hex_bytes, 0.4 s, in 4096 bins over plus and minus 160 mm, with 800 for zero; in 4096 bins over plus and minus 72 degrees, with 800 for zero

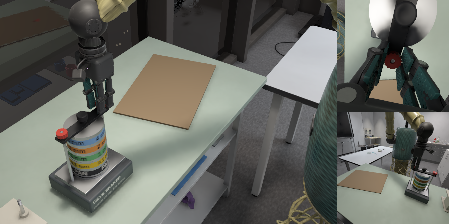R -174 608 780, 1 100 -1, -79 1 62, 24. Base. Camera 860, 0 64 77, 100 -1 0

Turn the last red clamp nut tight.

7E48157F28047F1410AEC800800800
